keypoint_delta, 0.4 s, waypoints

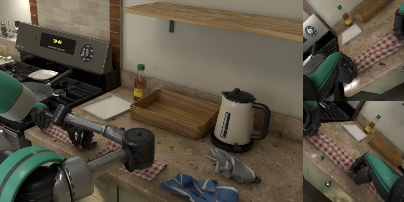R -263 700 1093, -3 99 10, 40 -8 91, 4, tips 15 39 123, 21 57 125, 4 58 125, -13 58 122, -28 59 110. L -433 693 1205, 11 99 3, -59 9 -80, 5, tips 15 -38 124, 21 -58 125, 4 -58 124, -12 -58 121, -28 -61 110. Base. Camera 1638, 2 42 91, 100 -4 0

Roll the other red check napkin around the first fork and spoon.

R504496508484499465500501503t500488501i500509500m500509501r500510500l500509500 L505496507478499470502501502t499511501i500492500m500491501r500491500l501491500 B500500500
